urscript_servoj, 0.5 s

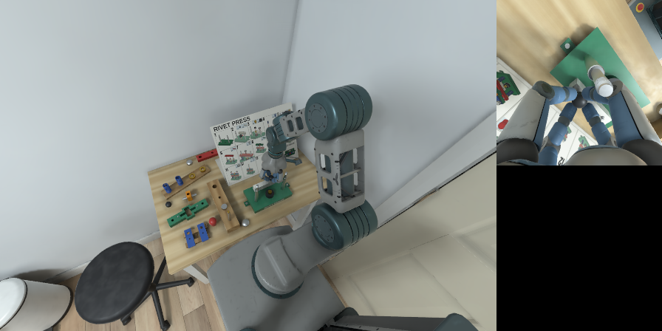R joints 91 -85 26 120 0 33 -98, 393 -199 81, 0 -1 -100, -4 100 -1, 19, tips 0 -18 157, 19 0 157, 0 20 157, -19 0 157. Torso joints 589. Base. Head -28 52. Camera 6 128 794, 54 -29 -79, -47 -88 0
servoj([1.5836, -1.4915, 0.4556, 2.0991, 0.0081, 0.5841, -1.7089])
rq_move(225)
set_thumb([0.000, -0.018, 0.157])
set_index([0.019, 0.000, 0.157])
set_middle([0.000, 0.020, 0.157])
set_ring([-0.019, 0.000, 0.157])
set_torso([0.589])
set_base([0.000, 0.000, 0.0000])
set_head([-0.4879, 0.9063])

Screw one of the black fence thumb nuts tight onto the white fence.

servoj([1.5793, -1.4896, 0.4773, 2.1017, 0.0080, 0.5594, -1.7062])
rq_move(248)
set_thumb([0.000, -0.009, 0.153])
set_index([0.005, 0.000, 0.150])
set_middle([0.000, 0.004, 0.149])
set_ring([-0.003, 0.000, 0.149])
set_base([0.000, 0.000, 0.0001])
set_head([-0.4858, 0.9066])
